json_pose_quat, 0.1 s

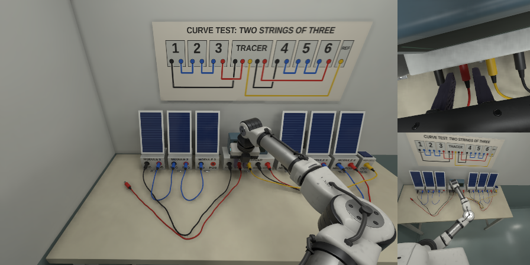R 863 -182 57, 27 1 -96, -1 -100 -1, 29. Base. Head 0 30. Camera 261 0 568, 87 0 -50, 0 -100 0
{"arm": {"position": [0.863, -0.182, 0.057], "rotation": [0.006, -0.991, 0.006, -0.134], "gripper": 0.029}, "base": [0.000, 0.000, 0.000], "head": [0.000, 0.523]}

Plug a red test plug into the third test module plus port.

{"arm": {"position": [0.854, -0.152, 0.081], "rotation": [0.004, -0.991, -0.016, -0.134]}, "head": [0.002, 0.524]}
